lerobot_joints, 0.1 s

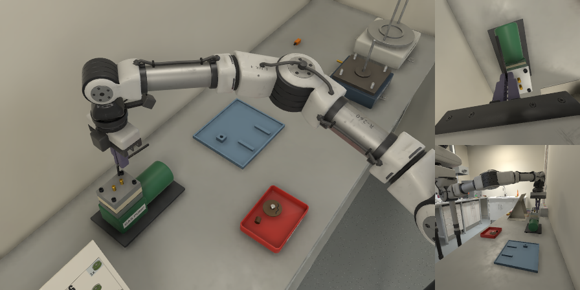R joints 15 101 -91 62 100 -94 143, 858 177 167, -1 -1 -100, -99 11 1, 4. Torso joints 611. Base. Camera 379 533 866, 36 -55 -75, -82 -57 3
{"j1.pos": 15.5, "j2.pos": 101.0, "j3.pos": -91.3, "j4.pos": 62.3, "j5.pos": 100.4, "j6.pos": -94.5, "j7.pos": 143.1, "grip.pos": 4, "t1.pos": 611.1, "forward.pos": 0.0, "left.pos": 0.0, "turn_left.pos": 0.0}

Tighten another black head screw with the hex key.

{"j1.pos": 15.6, "j2.pos": 101.0, "j3.pos": -91.2, "j4.pos": 62.4, "j5.pos": 100.4, "j6.pos": -94.5, "j7.pos": 143.1, "grip.pos": 0, "t1.pos": 611.1, "forward.pos": 0.0, "left.pos": 0.0, "turn_left.pos": 0.0}
